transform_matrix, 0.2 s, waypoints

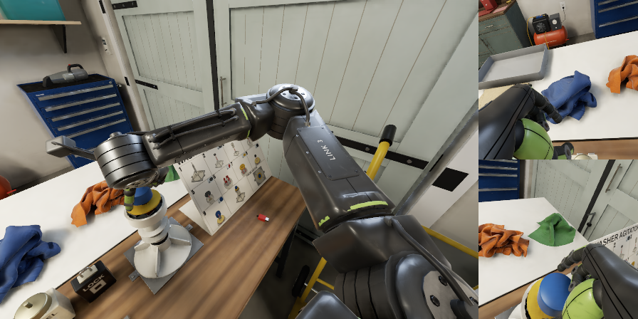R 502 -49 1073, 26 29 -92, 80 -60 4, 50, tips 15 2 124, 17 91 126, 6 44 68, -10 41 60, -21 39 55. L 503 248 1062, 20 -28 -94, -82 -57 -1, 18, tips 15 -23 124, 15 -70 126, 6 -43 74, -10 -41 66, -22 -39 60. Base. Head -37 35. Camera 93 -52 1401, 65 -49 -58, -60 -80 0
right matrix: 0.544 0.799 0.256 0.502 0.747 -0.600 0.286 -0.049 0.382 0.035 -0.924 1.073; gripper: 0.050; thumb: 0.015 0.002 0.124; index: 0.017 0.091 0.126; middle: 0.006 0.044 0.068; ring: -0.010 0.041 0.060; little: -0.021 0.039 0.055
left matrix: 0.535 -0.822 0.198 0.503 -0.774 -0.570 -0.276 0.248 0.340 -0.005 -0.941 1.062; gripper: 0.018; thumb: 0.015 -0.023 0.124; index: 0.015 -0.070 0.126; middle: 0.006 -0.043 0.074; ring: -0.010 -0.041 0.066; little: -0.022 -0.039 0.060
base: 0.000 0.000 0.000
head: -0.649 0.619

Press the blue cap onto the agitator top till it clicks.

right matrix: 0.542 0.800 0.255 0.502 0.748 -0.598 0.286 -0.049 0.382 0.036 -0.924 1.073; gripper: 0.048; thumb: 0.015 0.004 0.124; index: 0.016 0.090 0.125; middle: 0.006 0.044 0.074; ring: -0.010 0.040 0.065; little: -0.021 0.040 0.057
left matrix: 0.535 -0.822 0.198 0.503 -0.774 -0.570 -0.276 0.248 0.339 -0.005 -0.941 1.062; gripper: 0.019; little: -0.021 -0.039 0.060
